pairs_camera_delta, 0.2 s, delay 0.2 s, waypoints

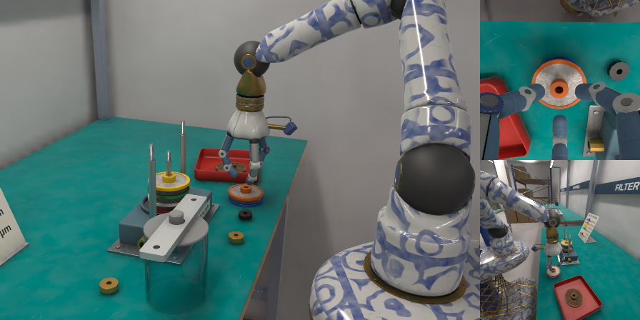R 14 30 1049, -4 93 36, -69 24 -68, 40, tips 0 -28 146, 24 14 147, -24 14 146. Base. Camera 475, 5 -93 -36

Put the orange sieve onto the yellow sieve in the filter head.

position x=-2 y=+28 z=+10 rotation rx=+0.2 ry=+0.2 rz=-0.1 grip=-14 thumb thumb_x=+0 thumb_y=+8 thumb_z=+0 index index_x=-5 index_y=-3 index_z=+0 middle middle_x=+5 middle_y=-3 middle_z=+0 | base forward=-1 left=+0 turn_left=+0.0
